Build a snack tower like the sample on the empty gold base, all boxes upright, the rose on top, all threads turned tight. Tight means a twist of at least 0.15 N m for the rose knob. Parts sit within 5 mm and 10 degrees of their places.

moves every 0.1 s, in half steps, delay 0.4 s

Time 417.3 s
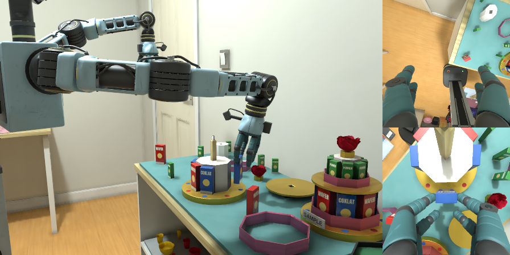C510 R538565488480598508538500593034t519475631i519526631m481521630r481479631e486505439 L456505610500600500562500422112t519566631i519434631m481434631r481566631e381464594

R481528506503498506500t500505499i500493499m500496499r500504499
R481520506502500504500i500492499
R483512506i500493499m500498500
R486508504t500503499i500495499m500501500r500499500
R490506503t500502499i500497499
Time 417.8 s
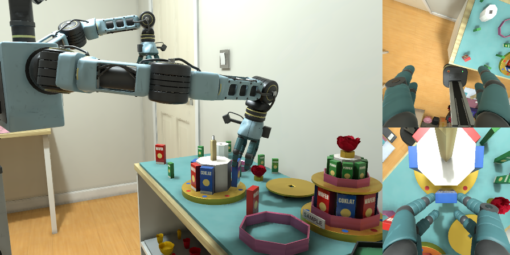C510 R536569489477597509536500593034t519475631i519526631m481522630r481479631e486507440 L456505610500600500562500422112t519566631i519434631m481434631r481566631e381464594

Rt500501500i500499500m500501500r500499500
Rt500499500i500501500
R496500500t500497500i500503500m500502500r500497500
Rt500495500i500505500m500505500r500495500
Rt500492500i500508500m500511501r500489501
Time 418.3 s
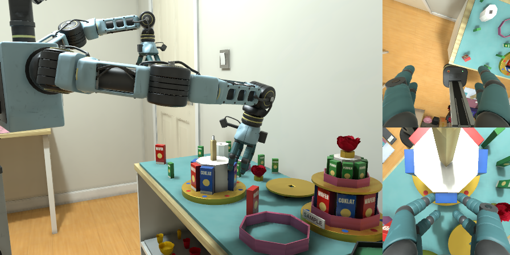C510 R534572490476596510536500593035t519475631i519526631m481520630r481480630e486508439 L455505610500600500562500422112t519566631i519434631m481434631r481566631e381464594

Rt500495500i500505500m500510501r500490501
Rm500508501r500492501
hold
hold
hold
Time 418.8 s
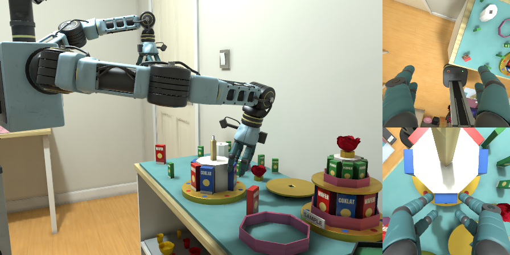C510 R534572490476596510536500593047t519468631i519532631m481527630r481473630e486508439 L456505610500600500562500422112t519566631i519434631m481434631r481566631e381464594

Rr500499500
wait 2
R500486498500500498500
R503472496498500496500
R511452493497500492500
R519438488495502491500
R523426471497506492500
R523424445498512496500
